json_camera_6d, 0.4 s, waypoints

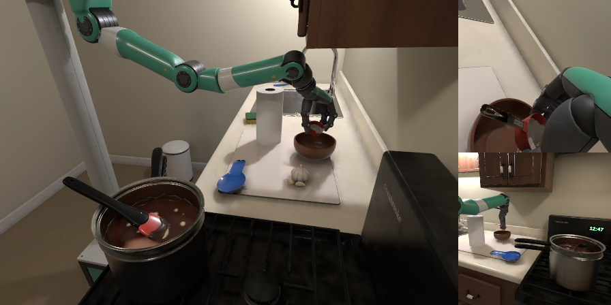R 323 -96 974, 7 90 43, 92 -23 33, 48, tips 22 22 153, 30 90 155, 6 91 154. Camera 1445, -5 -88 -48
{"arm": {"position": [0.323, -0.096, 0.974], "rotation": [-0.392, -0.366, 0.844, 0.917, -0.229, 0.326], "gripper": 0.048, "thumb": [0.022, 0.022, 0.153], "index": [0.030, 0.090, 0.155], "middle": [0.006, 0.091, 0.154]}}

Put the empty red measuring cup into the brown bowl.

{"arm": {"position": [0.324, -0.087, 0.981], "rotation": [-0.391, -0.363, 0.845, 0.916, -0.238, 0.322], "gripper": 0.033, "thumb": [0.022, 0.034, 0.151], "index": [0.030, 0.083, 0.153], "middle": [0.006, 0.086, 0.153]}}
